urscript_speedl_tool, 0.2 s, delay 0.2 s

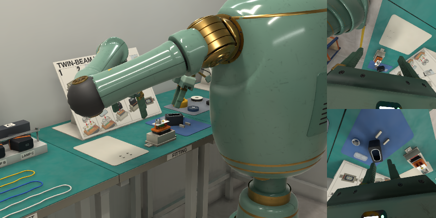R 48 513 1672, -35 93 -9, 23 -1 -97, 33. L -106 435 1340, 19 93 30, -84 0 54, 99. Base. Camera 605, 0 31 95, 100 0 0

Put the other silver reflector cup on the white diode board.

speedl(in_tool([0.093, -0.104, 0.074, 0.08, 0.00, 0.20]), a=5) # right
rq_move(179) # right
speedl(in_tool([0.000, 0.000, 0.000, 0.00, 0.00, 0.00]), a=5) # left
rq_move(24) # left
set_base([0.000, 0.000, 0.00])
